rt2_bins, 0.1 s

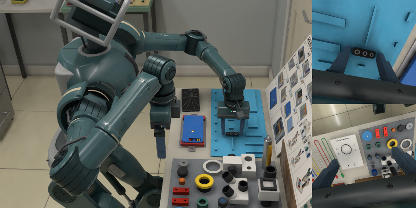R 270 -306 327, 0 0 -100, -1 100 0, 110. L 466 108 25, 0 0 -100, -100 0 0, 54. Base. Camera 397 -1193 1061, -13 81 -57, 99 11 -6

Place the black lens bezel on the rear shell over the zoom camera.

0 128 128 128 128 128 128 0 128 128 128 128 128 128 136 128 128 128
